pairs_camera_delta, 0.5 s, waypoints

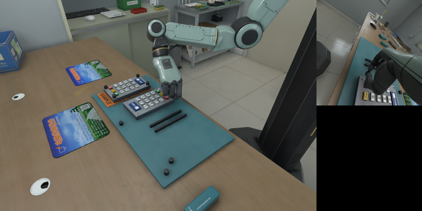R 55 -37 795, 2 79 61, 34 57 -75, 1, tips 22 42 128, 25 69 131, 8 54 77, -13 52 68. Base. Camera 522, -2 -78 -62

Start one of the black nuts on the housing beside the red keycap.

position x=-4 y=-9 z=+16 rotation rx=+0.6 ry=-3.0 rz=-2.6 grip=-1 thumb thumb_x=+0 thumb_y=+4 thumb_z=-1 index index_x=+1 index_y=-4 index_z=-2 middle middle_x=+0 middle_y=-1 middle_z=+0 ring ring_x=+0 ring_y=+0 ring_z=+0 | base forward=+0 left=+0 turn_left=+0.0
